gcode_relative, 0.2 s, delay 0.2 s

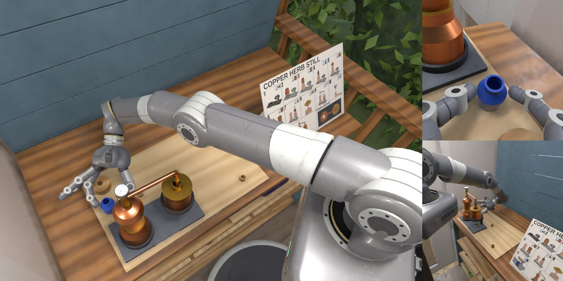R 662 48 47, -28 80 -53, 92 39 10, 45, tips 0 -35 176, 30 124 157, 0 33 178, -30 125 157. Base. Camera 280 311 940, 16 -56 -81, -92 -38 7

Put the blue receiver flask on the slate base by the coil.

G91 G1 X0.0 Y0.0 Z0.0 A0.0 B0.0 C0.0 S25.6
M100 (middle) 0.0 -4.3 -0.9
M100 (ring) 0.0 -1.2 1.2
